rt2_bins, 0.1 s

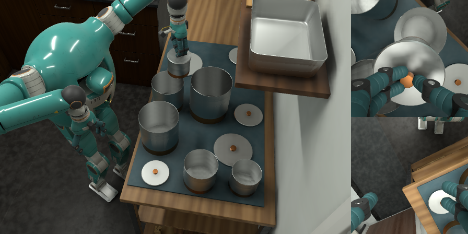R 351 -257 1115, 1 0 -100, 0 100 0, 82, tips 0 -50 146, 12 49 147, -12 49 147. L 389 249 1181, 4 -1 -100, -88 47 -5, 7, tips 0 12 144, 12 -10 146, -12 -13 147. Base. Camera 941 -601 2051, -34 51 -79, 83 56 0

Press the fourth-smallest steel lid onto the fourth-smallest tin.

0 128 128 128 128 128 128 88 128 128 128 128 128 128 128 128 128 128 128 128 128 128 128 255 128 128 128 128 128 128 128 128 128 136 127 121
